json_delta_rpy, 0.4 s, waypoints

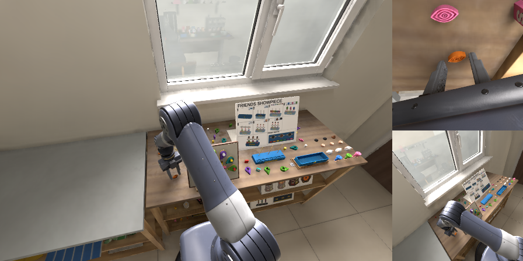R 453 180 26, -31 -13 -94, 40 -92 0, 40. Base. Camera 22 140 785, 69 -12 -71, -17 -98 0

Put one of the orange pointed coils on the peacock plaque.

{"arm": {"position": {"x": -0.4, "y": 0.0, "z": -5.8}, "rotation": {"roll": 0.3, "pitch": -0.5, "yaw": 0.7}}, "base": {"forward": 0.3, "left": -0.3, "turn_left": 0.0}}
